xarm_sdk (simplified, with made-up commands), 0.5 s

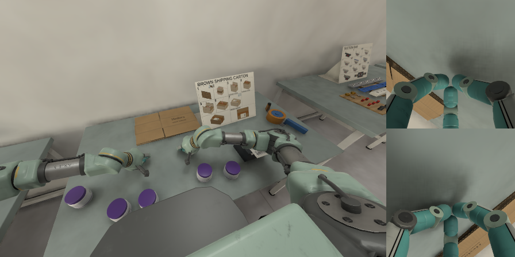R 524 -126 16, 50 29 -82, 71 40 58, 4, tips 0 -8 145, 9 6 147, -9 6 147. L 524 77 30, 50 -29 -82, -70 41 -58, 5, tips 0 11 146, 9 -6 147, -9 -5 147. Base. Head -20 44. Camera 102 -29 593, 67 -25 -70, -35 -94 0
right.set_servo_cartesian([524.0, -126.3, 16.0, 144.7, 0.0, 119.7])
right.set_gripper_position(25)
right.move_thumb(0.0, -8.0, 145.1)
right.move_index(9.5, 5.7, 146.8)
right.move_middle(-9.5, 5.8, 146.9)
left.set_servo_cartesian([524.0, 77.3, 29.9, -144.6, 0.3, -120.4])
left.set_gripper_position(32)
left.move_thumb(0.0, 10.7, 146.4)
left.move_index(9.5, -5.6, 146.7)
left.move_middle(-9.1, -5.1, 146.7)
base.move(0.0, 0.0, 0.0)
head.move(-20.3, 44.3)

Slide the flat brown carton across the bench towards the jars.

right.set_servo_cartesian([537.1, -129.9, 37.1, 144.8, 0.0, 119.7])
right.set_gripper_position(54)
right.move_thumb(0.0, -15.3, 148.3)
right.move_index(9.7, 5.9, 147.0)
right.move_middle(-9.7, 5.9, 147.0)
left.set_servo_cartesian([537.5, 74.9, 49.9, -144.8, 0.2, -120.0])
left.set_gripper_position(35)
left.move_thumb(0.0, 11.3, 147.1)
left.move_index(9.9, -5.0, 147.0)
left.move_middle(-9.3, -5.3, 146.8)
base.move(-0.1, -0.1, 0.0)
